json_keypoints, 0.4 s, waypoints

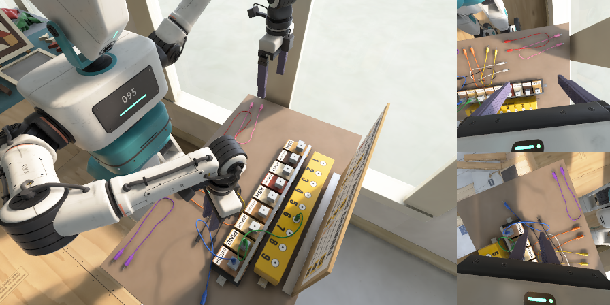R 466 -113 173, -12 -21 -97, -86 51 0, 31. L 406 345 293, 0 0 -100, 0 100 0, 128. Base. Camera 655 -271 788, -35 49 -80, 84 53 -4
{"right": {"points": [481.2, -87.5, 289.8, 487.9, -125.8, 173.5, 444.6, -99.8, 173.4]}, "left": {"points": [406.0, 344.9, 413.1, 406.1, 418.8, 293.1, 406.0, 270.8, 293.2]}, "base": [0.0, 0.0, 0.000]}

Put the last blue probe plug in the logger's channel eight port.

{"right": {"points": [476.8, -133.4, 290.0, 481.5, -160.4, 170.5, 454.8, -117.5, 170.4]}, "left": {"points": [406.0, 344.7, 413.2, 406.1, 418.8, 293.2, 406.0, 270.8, 293.2]}}
